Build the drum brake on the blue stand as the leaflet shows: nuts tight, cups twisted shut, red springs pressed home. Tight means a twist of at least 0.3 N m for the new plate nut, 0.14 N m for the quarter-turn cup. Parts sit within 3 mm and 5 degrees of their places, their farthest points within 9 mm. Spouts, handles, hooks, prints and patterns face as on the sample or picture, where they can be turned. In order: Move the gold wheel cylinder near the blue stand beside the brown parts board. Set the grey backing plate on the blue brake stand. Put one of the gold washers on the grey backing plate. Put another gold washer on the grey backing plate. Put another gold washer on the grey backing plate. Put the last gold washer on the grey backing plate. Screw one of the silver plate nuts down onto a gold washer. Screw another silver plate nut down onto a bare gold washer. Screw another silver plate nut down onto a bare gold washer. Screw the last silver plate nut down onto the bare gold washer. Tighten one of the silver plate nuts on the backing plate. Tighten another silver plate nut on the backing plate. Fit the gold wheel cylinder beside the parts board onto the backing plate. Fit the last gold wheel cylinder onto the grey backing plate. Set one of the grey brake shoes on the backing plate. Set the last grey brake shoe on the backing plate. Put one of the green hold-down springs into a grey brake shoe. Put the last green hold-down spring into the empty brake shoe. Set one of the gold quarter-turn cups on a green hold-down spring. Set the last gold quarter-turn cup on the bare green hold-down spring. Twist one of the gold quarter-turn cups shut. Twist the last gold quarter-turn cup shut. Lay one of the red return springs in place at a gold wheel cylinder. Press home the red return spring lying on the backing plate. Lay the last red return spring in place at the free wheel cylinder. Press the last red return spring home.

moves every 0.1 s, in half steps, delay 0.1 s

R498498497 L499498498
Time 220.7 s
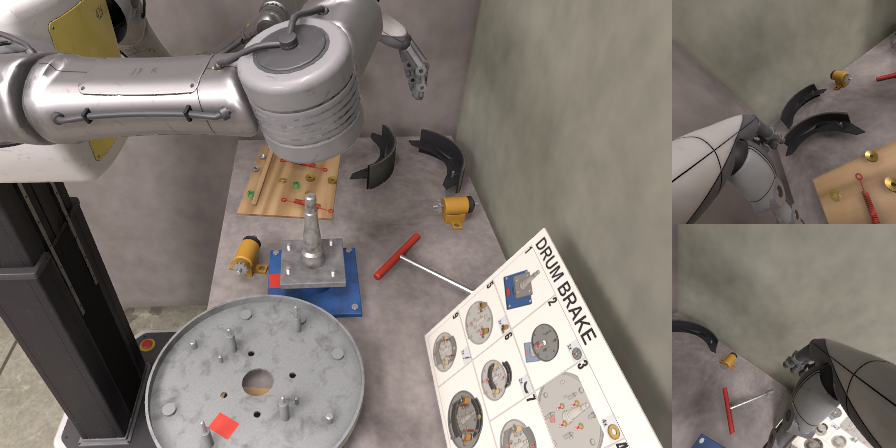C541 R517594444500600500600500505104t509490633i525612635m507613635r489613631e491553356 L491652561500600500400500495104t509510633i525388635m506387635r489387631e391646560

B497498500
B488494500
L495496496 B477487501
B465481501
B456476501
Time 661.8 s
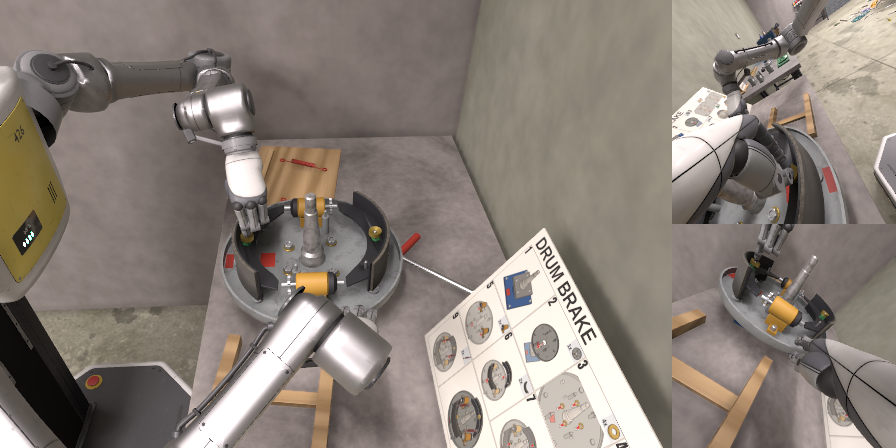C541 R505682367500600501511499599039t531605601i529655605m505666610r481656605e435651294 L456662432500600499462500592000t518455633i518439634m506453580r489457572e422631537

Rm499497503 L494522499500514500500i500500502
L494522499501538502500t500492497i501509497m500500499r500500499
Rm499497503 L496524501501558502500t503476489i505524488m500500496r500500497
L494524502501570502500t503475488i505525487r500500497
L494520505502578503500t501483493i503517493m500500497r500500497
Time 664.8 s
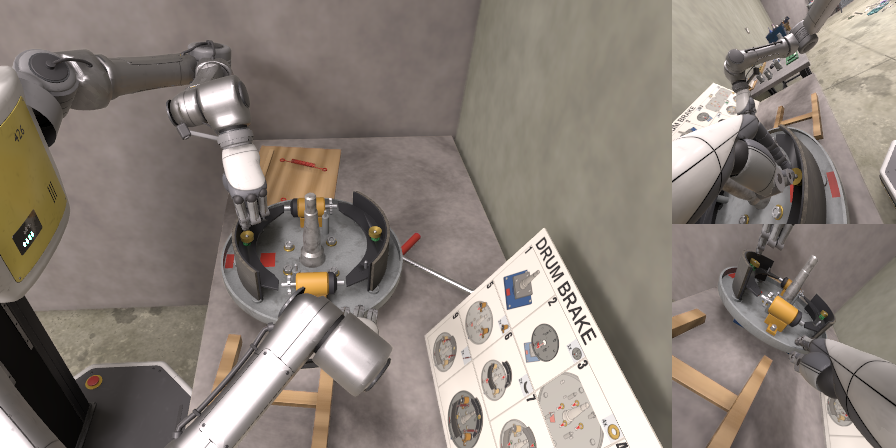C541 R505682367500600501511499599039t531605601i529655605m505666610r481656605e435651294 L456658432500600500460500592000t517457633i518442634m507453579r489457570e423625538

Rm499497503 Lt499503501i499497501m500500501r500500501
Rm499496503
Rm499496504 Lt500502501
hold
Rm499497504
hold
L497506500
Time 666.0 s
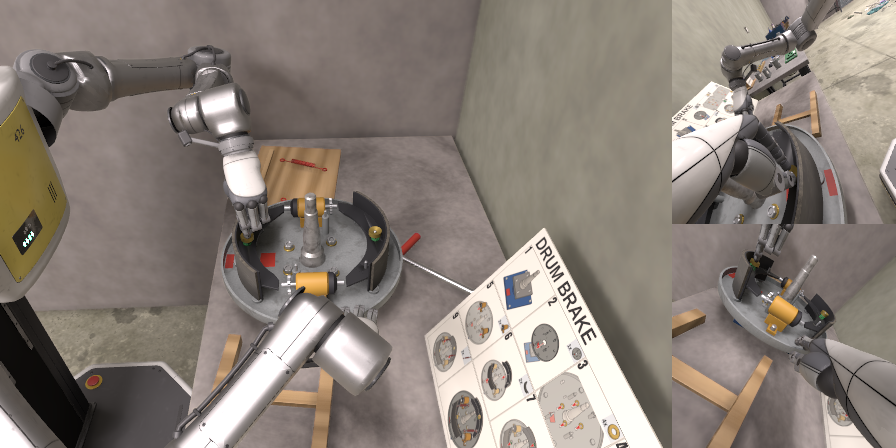C541 R505682367500600501511499599039t531605601i529655605m504665610r481656605e435651294 L456662431501600499460501592000t517460635i518441635m507453580r489457571e422629538

L494522502501518502500
L494522502502538503500
Rm500496504 L496524501502558503500i500497501
L494524502501570502500
Rm500497504 L494522505501576502500i499496502
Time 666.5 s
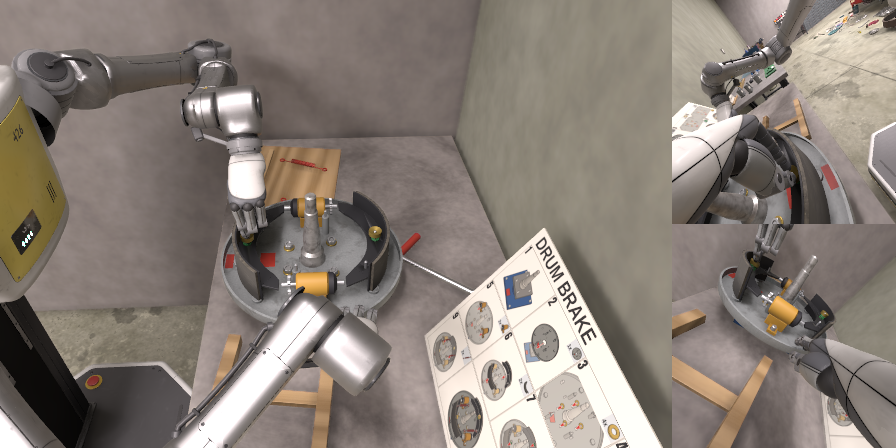C541 R505682367500600501511499599039t531605601i529655605m505665610r481656605e435651294 L457662431501600499495501600000t517459634i518441635m507453580r489457571e425623537

L494522505502578503500i499496502
L491522504504570502500t500501500
Rm499495505 L489522505504558502500i499495502
Rm499494506 L487516507
Rm499495505 L487508507501506502500i499492502
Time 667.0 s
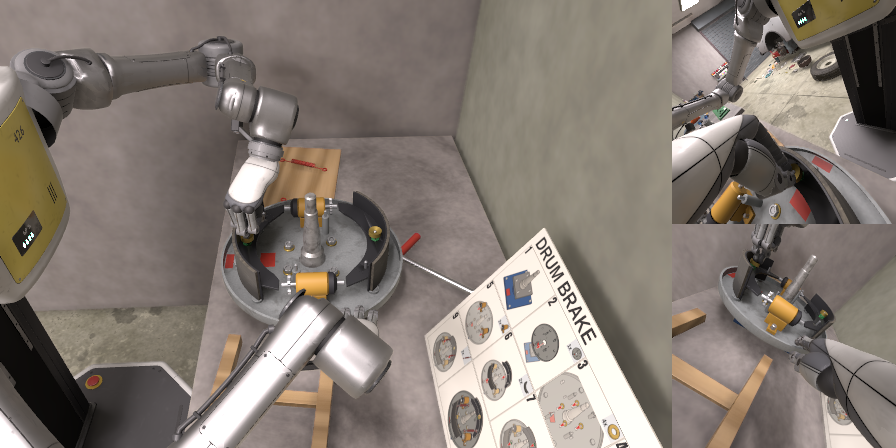C541 R505683367500600501511499599039t531605601i529655605m505666610r481656605e435651294 L457662431500600499545501589000t517459634i518443635m507453580r489457571e433620530

Rm499496504 L491498504501474502500i499491502
L494488502501450502500t500502501i499490502
L496486501503420500500
L497492500502402499500i499497500
L497504500499406498500t500499500i500503499
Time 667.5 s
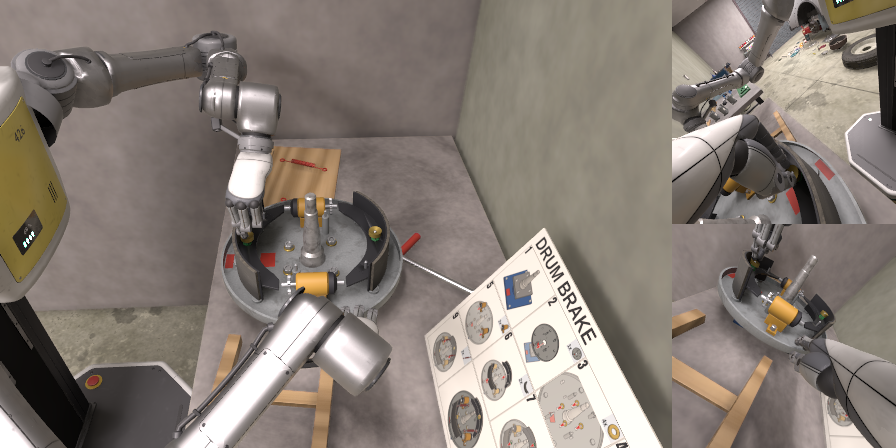C541 R505682367500600501511499599039t531605601i529655605m505665610r481656605e434651294 L457660432500600501495499600001t517461635i517434637m507453580r489457571e426619537

L496514498497426500500i500505499
L496520498497456500500
L494524499
L497524502502514499500
L495526504503538500500
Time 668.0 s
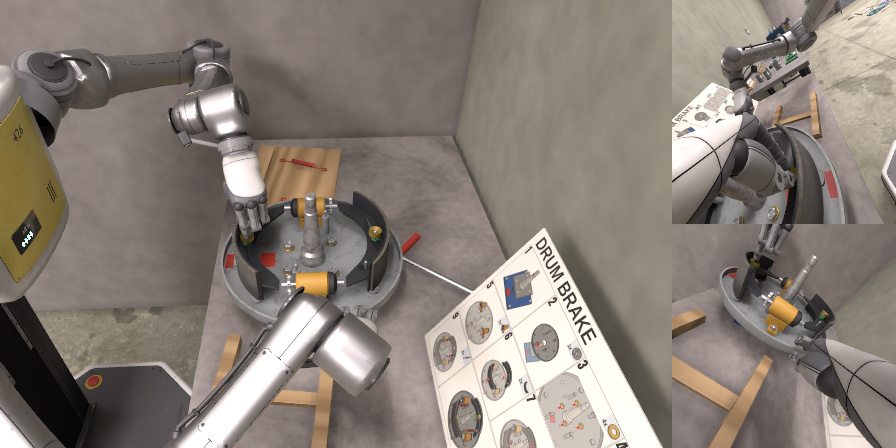C541 R505682367500600501511499599039t531605601i529655605m504665610r481656605e435651294 L456662431501600499464502593000t517461635i517440635m507453580r489457571e422624539

L495526506504558502500t500499499i500499500e514484492
Rm500497503 L496524505502572503500e524484482
L495524504502578503500
L494522505502578503500i500502500
Rm499496505 L492522506504570502500t500498499i500503499
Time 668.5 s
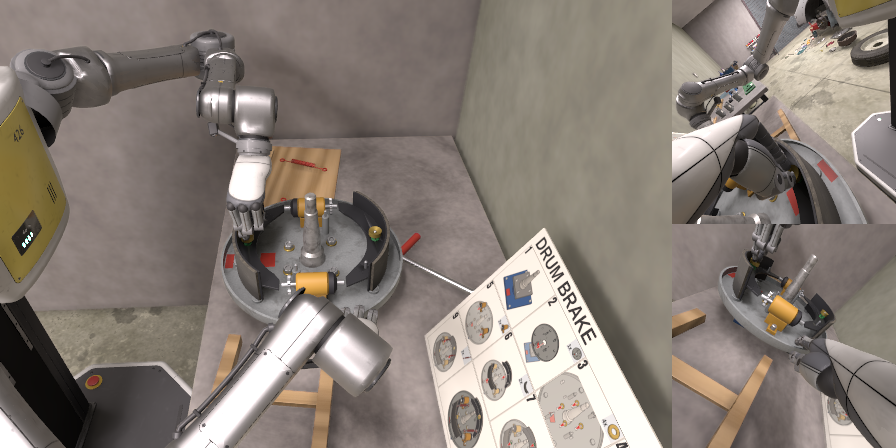C541 R505683367500600501511499599039t531605601i529655605m505666609r481656605e435651294 L457662431501600498527501596000t517459634i517439636m507453580r489457571e428618535

L490522507504558502500t500493498i501508497m500500498r500500498
Rm499496505 L490516507504534502500t501488496i502513495m500500496r500500497
L490508507502506503500t501483494i503517493r500500497
L490498507502476503500t502480493i504520492m500500497r500500497
L490488507504450502500t502481493m500500497r500500497
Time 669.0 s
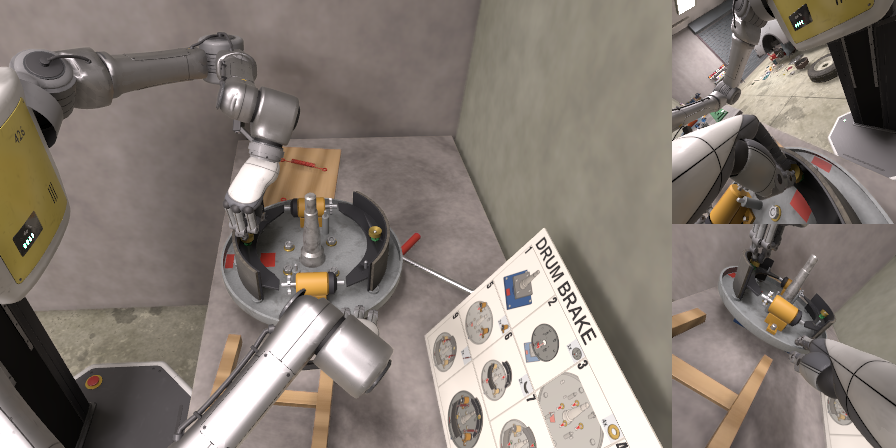C541 R505683367500600501511499599040t531605601i529655605m505666609r481656605e435651294 L457662431500600499538501592000t517459634i517438635m507453576r489456568e432618532

Rm498495505 L492486506503422500500t502482493i503519492m500500497r500500497
L491488504500402500500t501487495i501517493m500500497r500500497
Rm498496505 L494502502499406498500t499507502i499497501m500500506r500500506
L497514500497426500500i499497501r500500506
Rm500497504 L498522497499456498500r500500505
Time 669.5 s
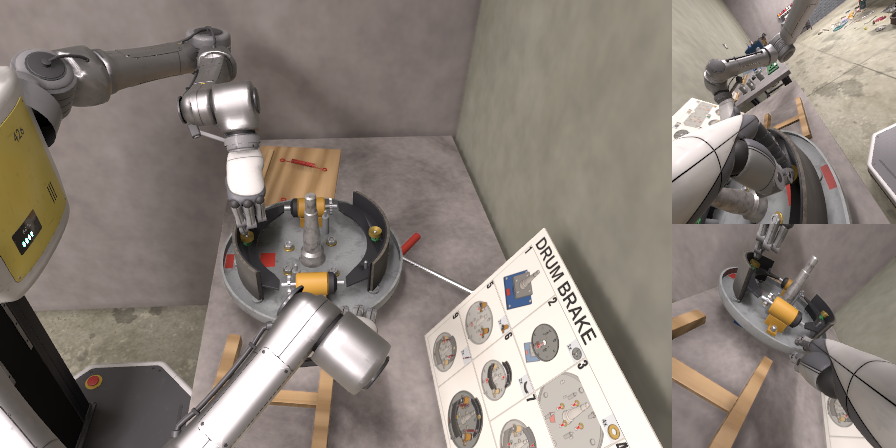C541 R505682367500600501511499599039t531605601i529655605m504665611r481656605e435651294 L456662432500600500463500593000t517458634i518441635m507453579r489457570e423620540

Rm500497503 L496522498500484500500
Rm500497503 L496520501500516500500
L496522501501540502500t500501501i499496502
L497522502503558500500
L497522502503570500500i499496502
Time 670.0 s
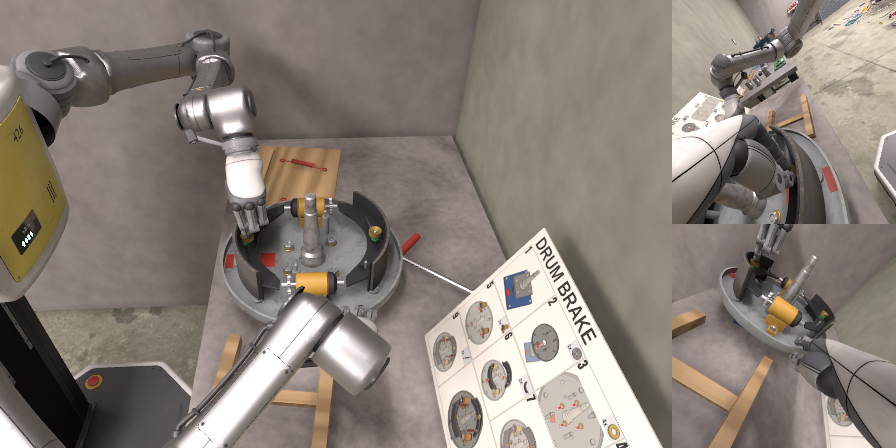C541 R505682367500600501511499599039t531605601i529655605m504666610r481656605e435651294 L457662432501600500482501598000t517458634i518442635m507453580r489457571e424617539

L495524504501578502500t500502501i499495502
L492524503502578503500
Rm500496504 L491522504502570503500i499494501
L488524504502558503500t500503500i499493501
L486522505501538502500i499493502
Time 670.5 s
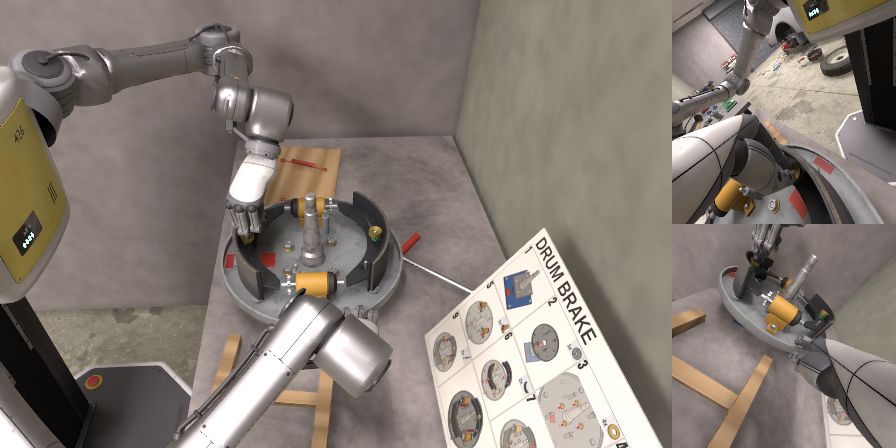C541 R505683367500600501511499599039t531605601i529655605m505666609r481656605e435651294 L458662431501600499541500591000t517457634i518442635m507453580r489457571e432614532

L486522505501518502500t499505500
Rm499496504 Lt499505501i498492503
Li498490503
L490520507i498489503
Rm499495505 L490514507502498503500t499504502i498487503
L492508506502490503500i498487503
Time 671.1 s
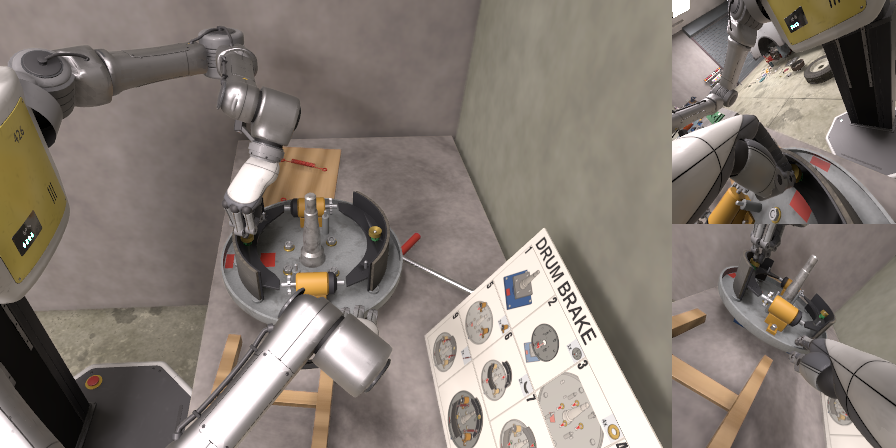C541 R505683367500600501511499599039t531605601i529655605m505666609r481656605e435651294 L457662431501600499547501588000t517459634i518444635m507453580r489457571e433614531

Rm499495506 L492498503501472502500i498486503
Rm499496505 L495488504500454500500
Rm499495506 L511484515500456500500i498487502
Rm499496505 L531484529500470500500t500498499i499496500
L559484551500476500500i501507499
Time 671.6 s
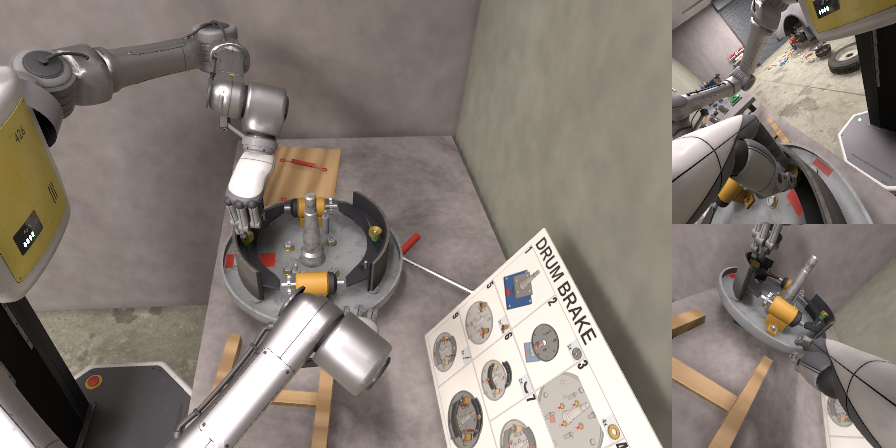C541 R505682367500600501511499599039t531605601i529655605m504665611r481656605e435651294 L458660434500600500520500598005t516463635i516430637m507453580r489457571e428612537

Rm500496504 L579482568500470500500t500497499i501509498
Rm500497503 L596478578500464500500
L609478572499460498500
Rm500497504 L621482543500454497500i500501500
L629488508502452499500
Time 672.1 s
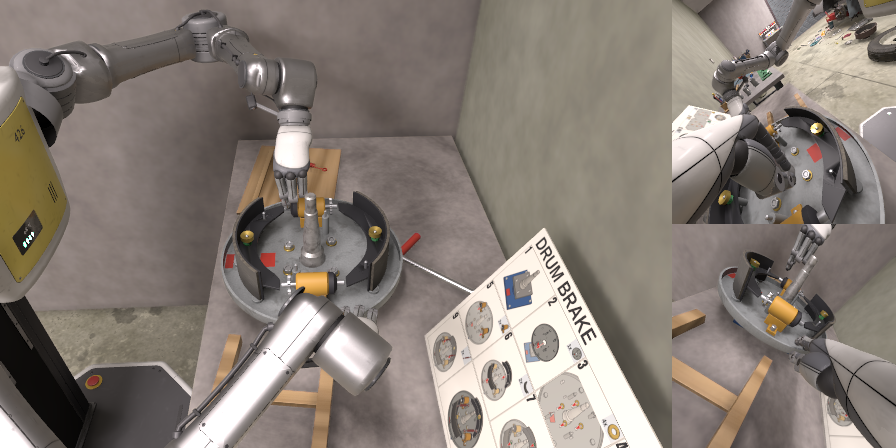C541 R505682367500600501511499599039t531605601i529655605m505665611r481656605e435651294 L482655451499600499490501599000t517460634i517439635m507453580r489457571e424609540

L629494466502454499500e567504436
Rm499498502 L621498439500458497500e575502423
Rm499497503 L608502427502462496500
Rm499497502 L593506430502466496500
L562512450502476496500
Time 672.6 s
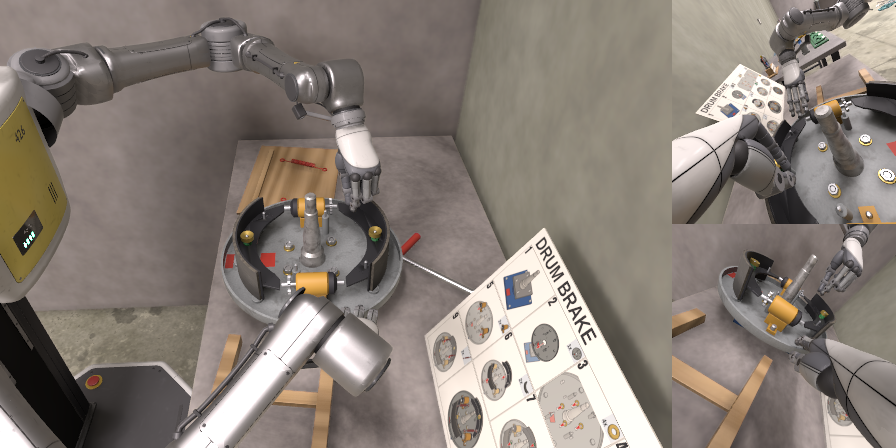C541 R505682367500600501511499599039t531605601i529655605m505666610r481656605e435651294 L513655441498600500454499589000t517460634i517439636m507453580r489457571e441609522

Rm499496504 L530524473500488497500
Rm499495505 L507518490
L499508496
Rm499495506
Rm499494506
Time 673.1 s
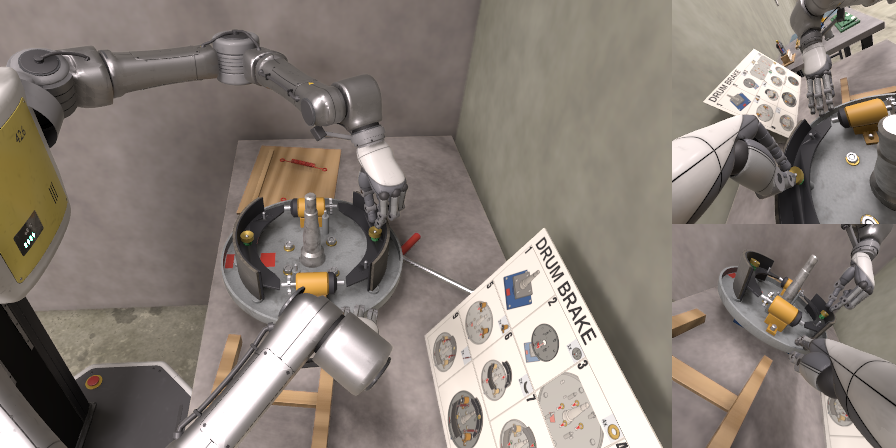C541 R505682367500600501511499599039t531605601i529655605m505665610r481656605e435651294 L519659436499600500446500584000t517460634i517439636m507453580r489457571e444612518

Rm499495506
Rm499496505
Rm499496505
Rm499496504 L497504500
L497512500
Rm500496504 L497518500
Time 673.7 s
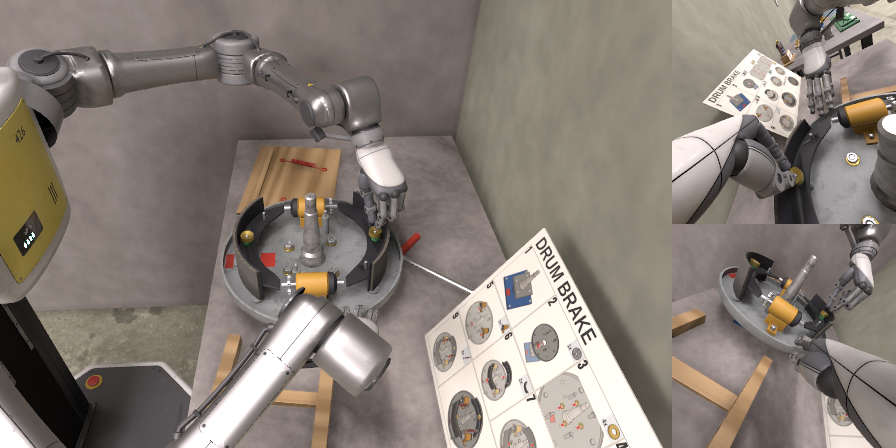C541 R505682367500600501511499599039t531605601i529655605m504665610r481656605e435651294 L519660435499600500447500585000t517460634i517439636m507453580r489457571e444612518

L497520500
L496520498
L494524499500502500500
L494526499500518500500
L497526502501538502500i499496501
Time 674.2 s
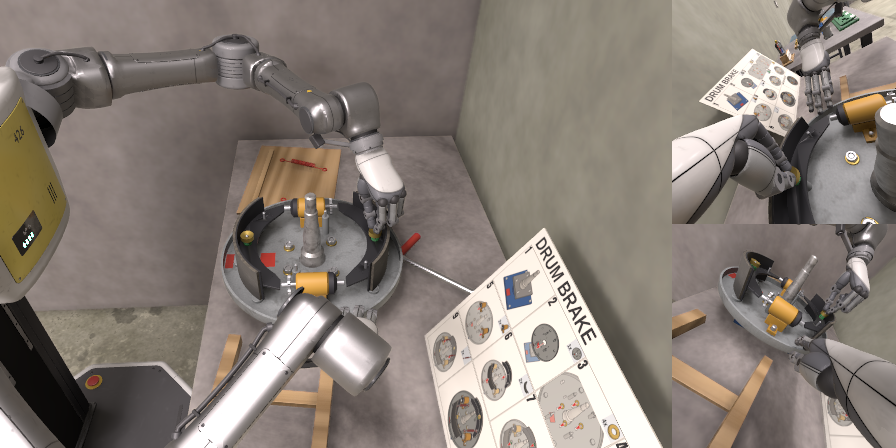C541 R505682367500600501511499599039t531605601i529655605m504665610r481656605e435651294 L519662435501600499450501587000t517460635i518442635m507453580r489457571e444614518

L497526502502558503500
Rm500497504 L495526504504570502500i499495502
L495524504501576502500i499494502
Rm501496504 L496524505501578502500i499493502
Rm501496504 L496524505501570502500i499492502
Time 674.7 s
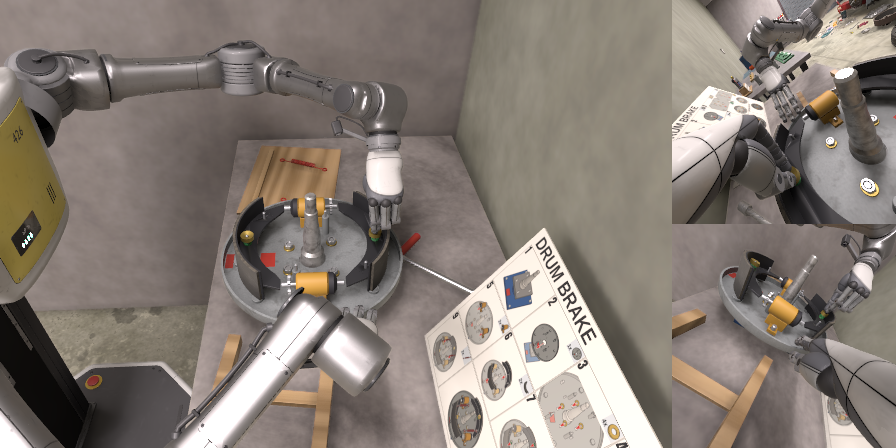C541 R505682367500600501511499599039t531605601i529655605m504666610r481656605e435651294 L519662435501600499507501600000t517460634i518442634m507453580r489457571e450615506

L497524502503556500500
L497518502503530500500t500499500i499492503
L498510501503504500500i498491503e507498485
L500500503501474502500e492494523
L500492503503448500500i498490503
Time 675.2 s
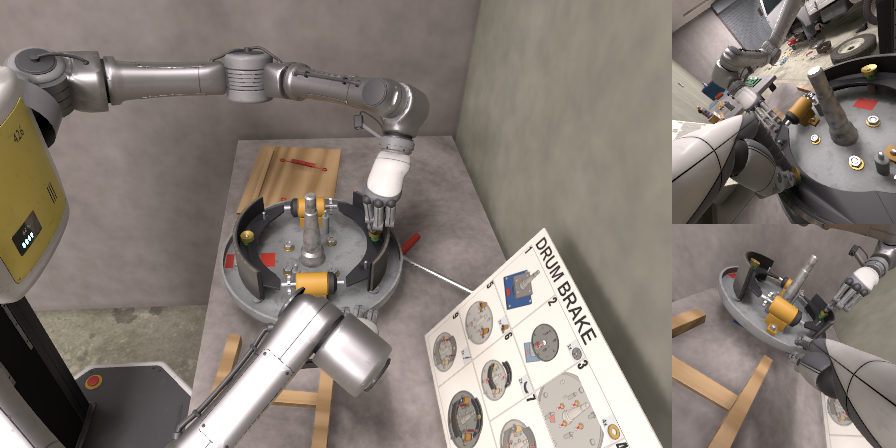C541 R505682367500600501511499599039t531605601i529655605m505666610r481656605e435651294 L520662435500600500524501597000t517459634i518441635m507453580r489457571e453613500

L498490501502420499500i499490502
Rm499496505 L497492500502400499500t500501500i499493501
L494502499497406500500i501503499
L493512497496426498500i501506499
Rm499496504 L493520497498456497500i501506499
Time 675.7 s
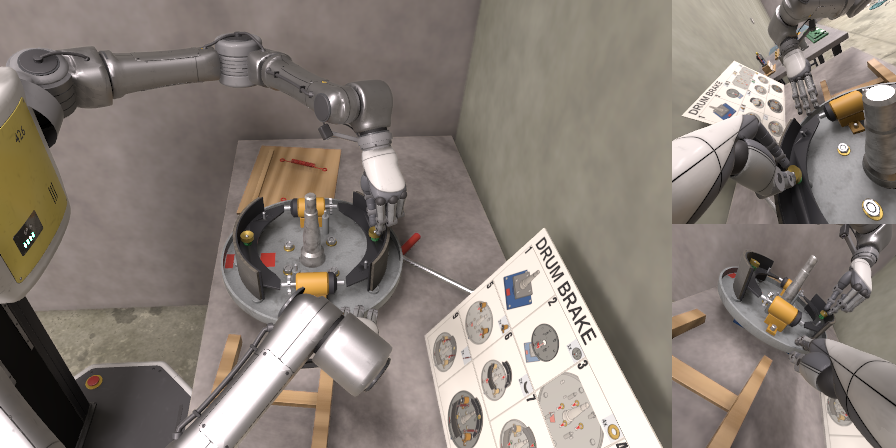C541 R505682367500600501511499599039t531605601i529655605m505666611r481656605e434651294 L519662435499600500453499588000t517460634i517436637m507453580r489457571e444612517

Rm499497503 L496522498499484498500i500504499
L496524501500514500500
L495524504501538502500t500499500i500503499
L496524505502558503500
L496524505502570503500t500499500
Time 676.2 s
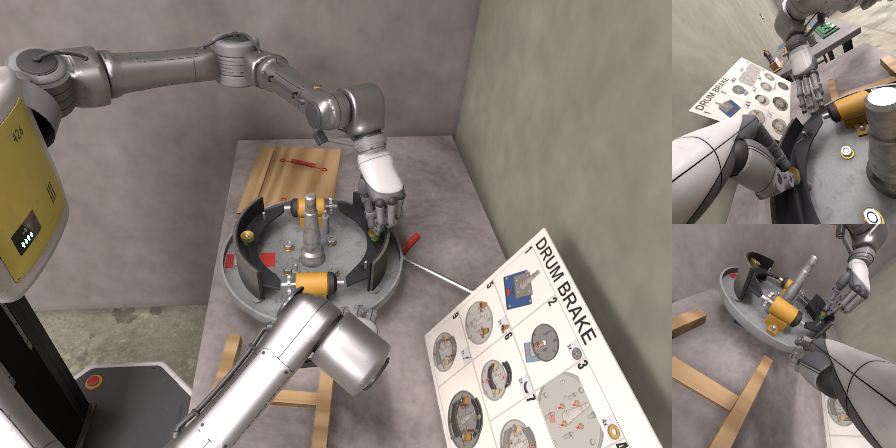C541 R505682367500600501511499599039t531605601i529655605m504666610r481656605e435651294 L519662435501600500473500596000t517460634i517437636m507453580r489457571e446613515

Rm501497504 L496524505501576502500
L496524505501578502500i500504499
L498524504501570502500e534504424
L498522504501558502500t500499500i501505498
Rm500496504 L498518504501532502500i501505498
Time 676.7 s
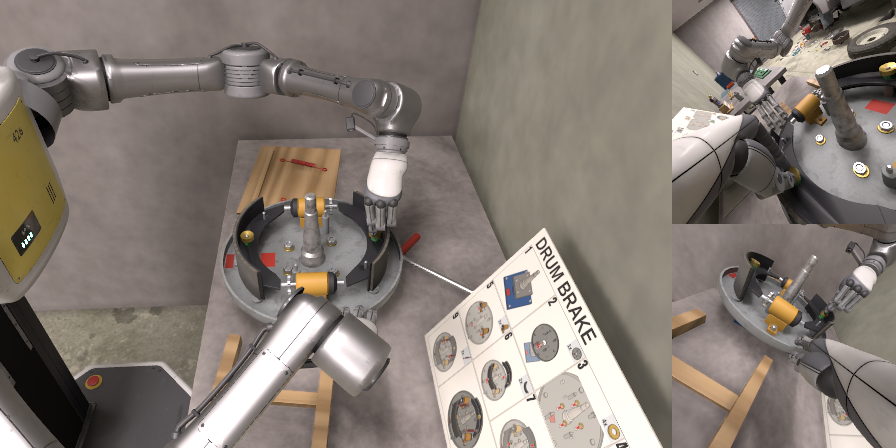C541 R505682367500600501511499599039t531605601i529655605m505666610r481656605e435651294 L519662435501600499527500596000t517460635i517438636m507453580r489457571e453613500

L500510503501506502500i501506498
L500500503501474502500
Rm500497503 L502490503500448500500
L501488504500420500500
L498490504502402499500i501506499e462482580
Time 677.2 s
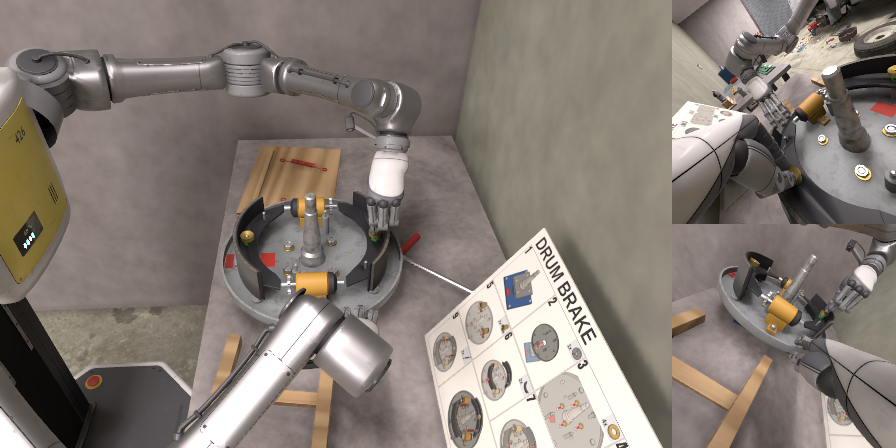C541 R505683367500600501511499599039t531605601i529655605m506666610r481656605e435651294 L520661435499600501489499599000t517459635i518443634m507453580r489457571e450612508

Rm499496504 L493500500499408498500i500499501e463480569
L493510497496426498500i499496501
L495520496496456498500
L496520498499484498500
L494522499500514500500i499496501
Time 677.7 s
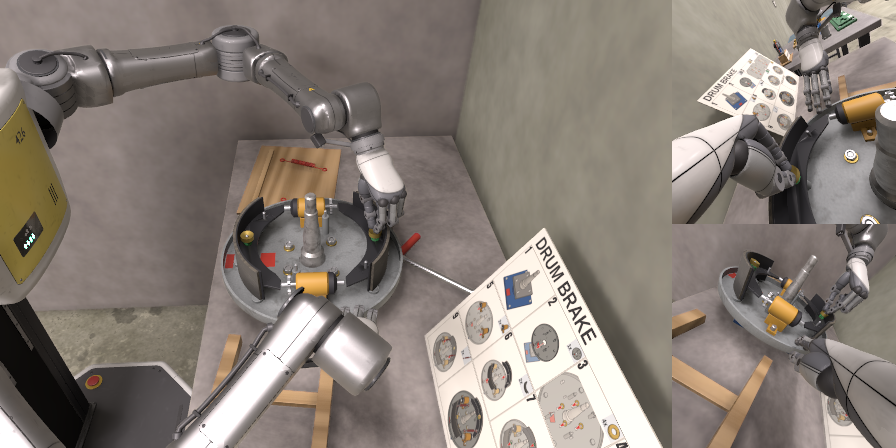C541 R505682367500600501511499599039t531605601i529655605m505665610r481656605e435652294 L519662435500600500448500585000t517459634i518442634m507453580r489457571e444609518

Rm500496504 L496524501500538500500t500501500
L497524500501558502500i499496502
L498524501501572502500i499495502
Rm500497503 L496524501501578502500i499495502
Rm500497504 L493524500501580502500t500502501i499494502
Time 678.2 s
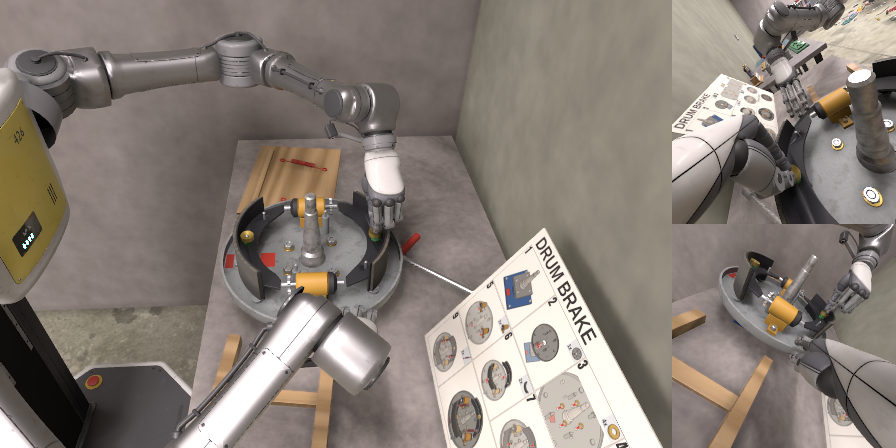C541 R505682367500600501511499599039t531605601i529655605m505665610r481656605e435652294 L520662435501600499499501600000t517459634i518442635m507453580r489457571e449612510

L491524501501572502500i499493502
Rm500496506 L490524503502558503500
Rm499496505 L487524502502538503500i499492502e516504451
Rm499497504 Lt499504501i499492502
Rm499496505 Li498491502
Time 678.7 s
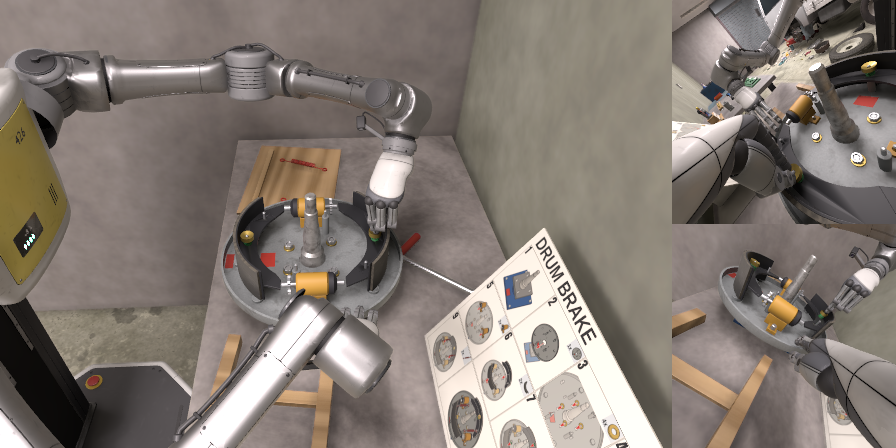C541 R505682366500600501511499599039t531605601i529655605m505665612r481656605e435651294 L520662435501600499533500594000t517459634i518443635m507453580r489457571e454611497

Rm499497503 Li498490503
Rm499497503 L489522505i498489503
Rm499498502 L491516504500496503500i498488503
Rm499498502 L491510504500490503500t499504501
L492500503500472503500i498487503
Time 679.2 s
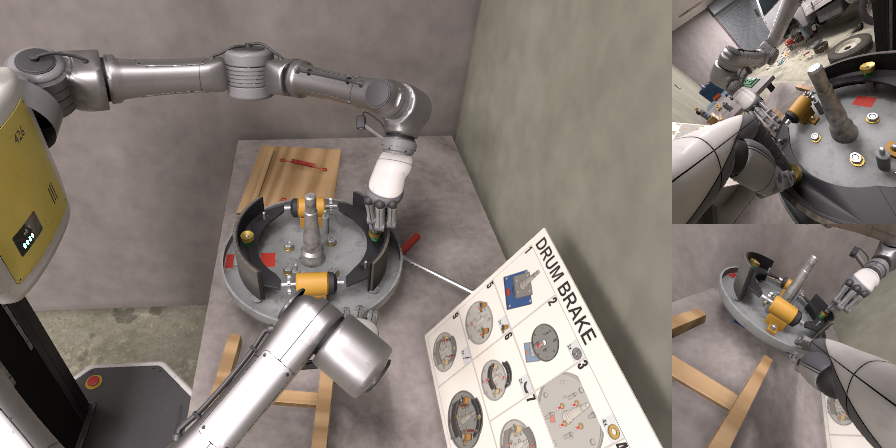C541 R505683367500600501511499599040t531605601i529655605m505666610r481656605e435651294 L520662435501600500530500596000t517459634i518442635m507453580r489457571e453611498

L492488503501454502500i498487503
Rm499496503 L492470503500466500500t500501500
L491456509500492500500t500498499i499493501
L485454533498522501500i501506498
Rm500495505 L475466560498544501500i501509498e498478504
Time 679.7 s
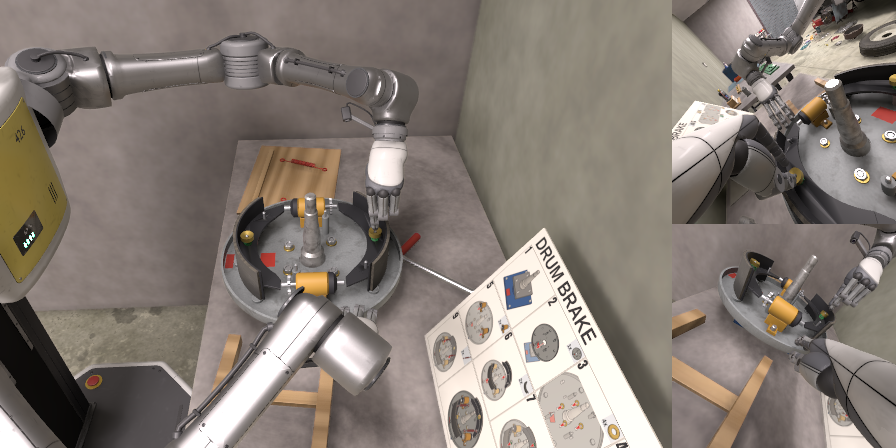C541 R505682367500600501511499599039t531605601i529655605m504665609r481656605e435651294 L518655438500600501515500599002t517460634i516432637m507453580r489457571e450608506

Rm500495505 L477490556498540501500t500499500e498490501
L486510532500524500500e501504494
L494516512
Li500501500
Rm500497504
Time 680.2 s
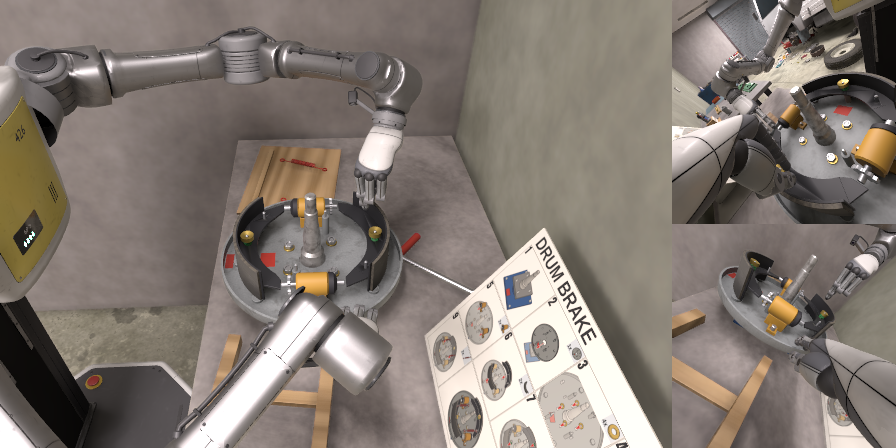C541 R505682367500600501511499599039t531605601i529655605m505665610r481656605e435651294 L516655446500600500534500594000t517460634i517439636m507453580r489457571e450607508

hold
hold
Rm500496505 Lt499504501i499494501
Lt497519503i499477503
Rm500497504 Lt494536502i499461501
Lt493542498i499458497
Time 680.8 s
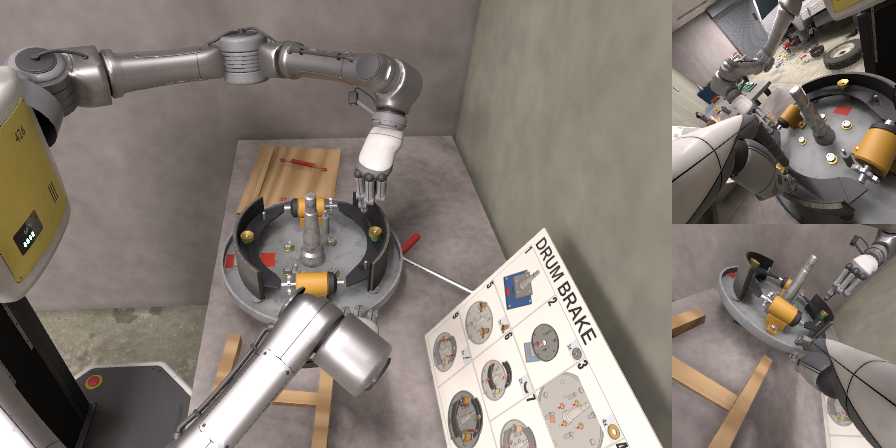C541 R505682367500600501511499599039t531605601i529655605m505665610r481656605e434651294 L516655446500600500534500594028t513479638i516416639m507453580r489457571e450607507

Lt495531495i500472495
hold
hold
hold
L490502517t500496501i500499500
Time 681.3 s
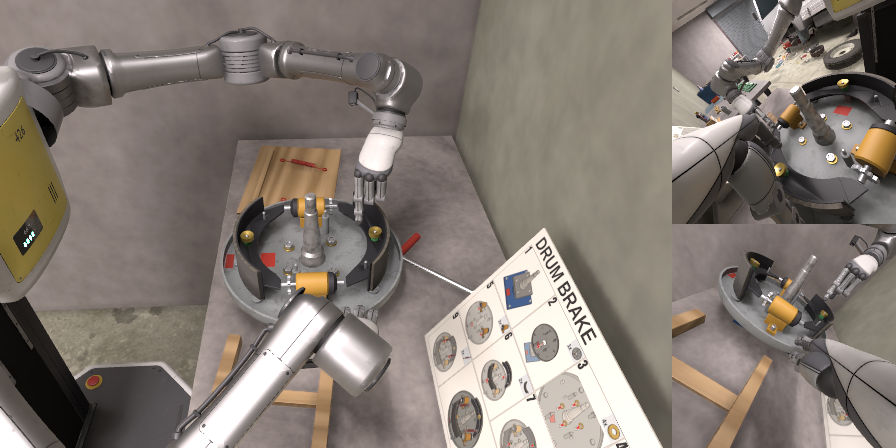C541 R505682367500600501511499599039t531605601i529655605m505666610r481656605e434651294 L516655446500600500534500594071t509510633i516392636m507453580r489457571e450607507

L484504536t501492501i500502500
Rm499497503 L477508561500502500500t501489501i500505500
L472510577t502489500i500508500
L465516595t502490499i500509500
L463516606t502490495i500510497e459504562
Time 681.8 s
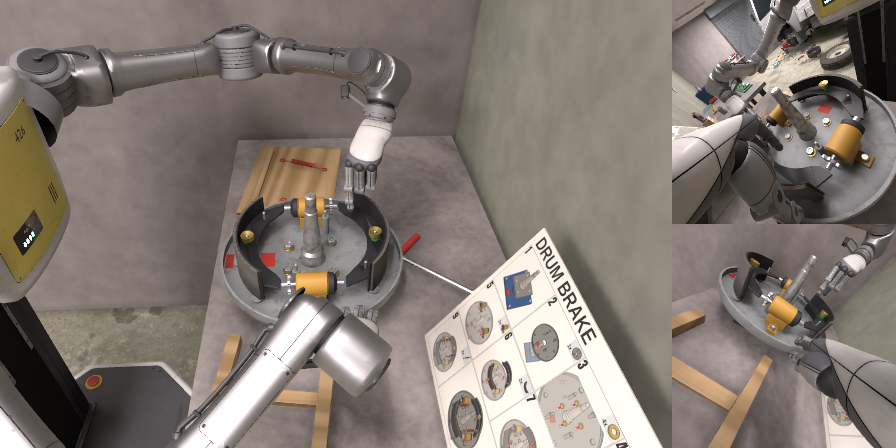C541 R505682367500600501511499599039t531605601i529655605m505666610r481656605e434651294 L509658465500600500534500594049t512493633i516403636m507453580r489457571e443609520

L461520610t502490492i500510494e453506561
L462520607t502490490i500509491e457504553
L462524607t502491493i500509491e456504549
L463526606500502500500t502491496i501509494
L462530604t501493499i501509497
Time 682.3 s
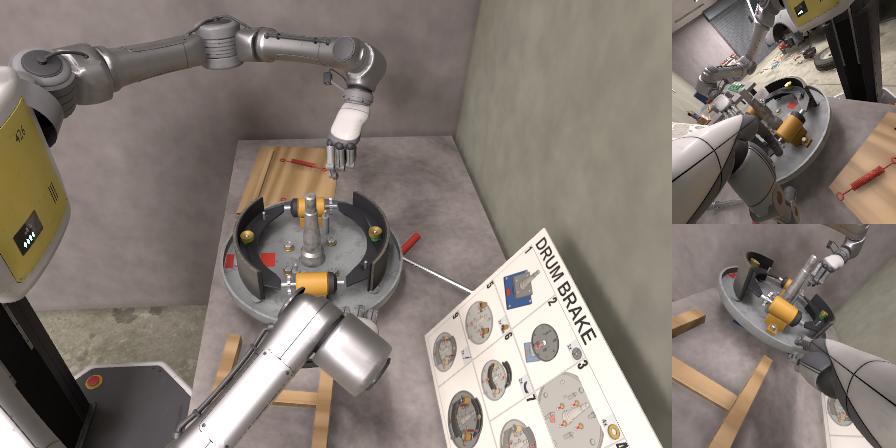C541 R505682367500600501511499599039t531605601i529655605m505665610r481656605e434651294 L499665492501600500535500594025t515477622i517420624m507453580r489457571e429610535

L462534604i501510500
L462536601i500505500
L462540601t501497500i501505500
L464542600501502502500t501496500e476510518
L466544599t501496500i500502500e478506514
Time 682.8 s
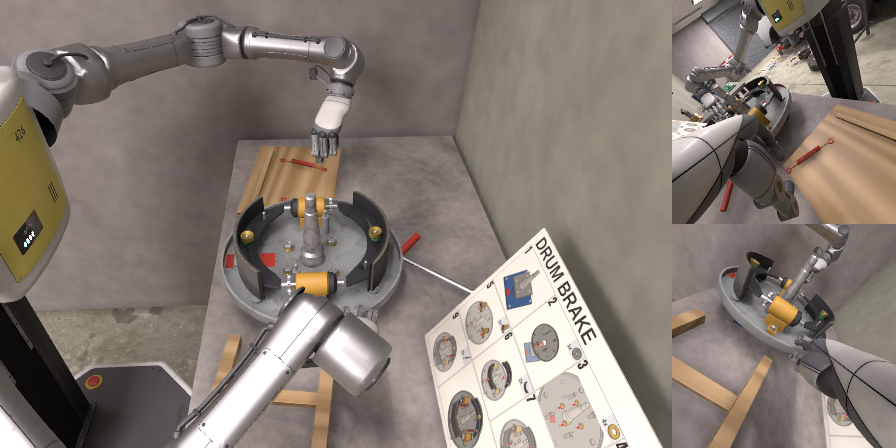C541 R505682367500600501511499599039t531605601i529655605m504665610r481656605e434651294 L491674517500600499536501593015t516472622i518429624m507453580r489457571e418613544

L465544597t500497499i500503499
L465542595t500494498i501507497m500500498r500499498
L468540582t500499500i500499500m500500501r500500501
L474536566i500497501r500500501
Rm500498503 L484532539
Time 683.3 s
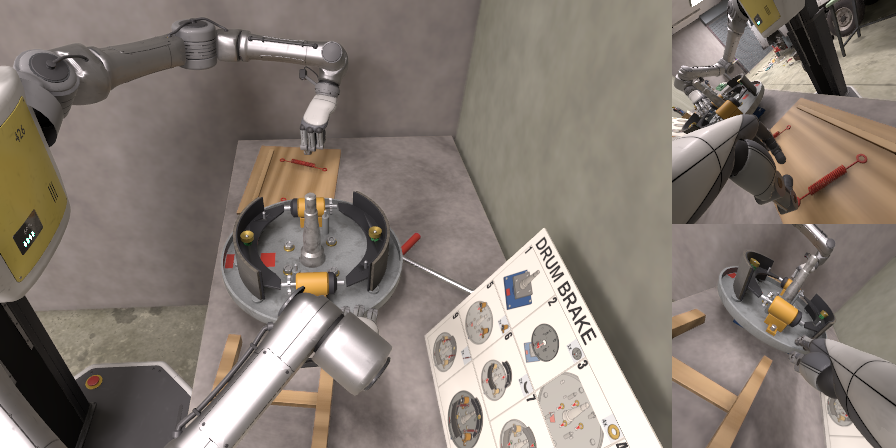C541 R505682367500600501511499599039t531605601i529655605m504665610r481656605e434651294 L483685539500600499536501593011t517469622i518430623m507453580r489457571e413617547

L492528516
L497516502
hold
Rm500497503
hold
hold
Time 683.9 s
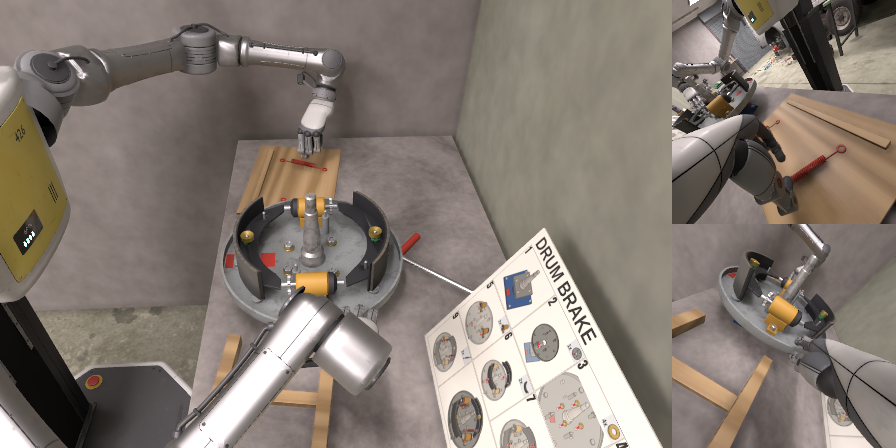C541 R505682367500600501511499599039t531605601i529655605m505666610r481656605e435651294 L482689542500600500536500593012t516469622i518429623m507453581r489456571e413619547

hold
hold
L499496496
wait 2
Rm499497503
hold
L498500497
L498512497
